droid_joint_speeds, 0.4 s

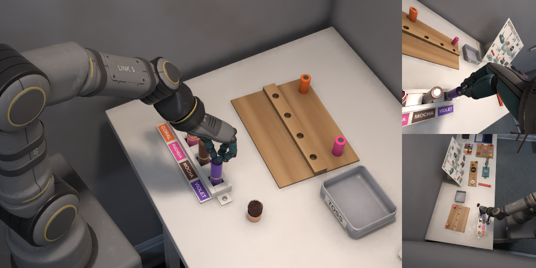R joints -14 -5 -3 139 -55 40 103, 393 -27 107, 1 0 -100, 64 -77 0, 0, tips 13 33 105, 21 44 106, 5 44 106. Torso joints 501. Base. Camera -61 -569 1107, 36 48 -80, 80 -60 1

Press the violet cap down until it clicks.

[0.00, 0.06, 0.01, 0.02, -0.07, -0.04, 0.10, 1.00, 0.003, 0.024, -0.009, -0.005, -0.013, -0.006, 0.000, -0.012, -0.006, 0.000, 0.000, 0.000, 0.000]
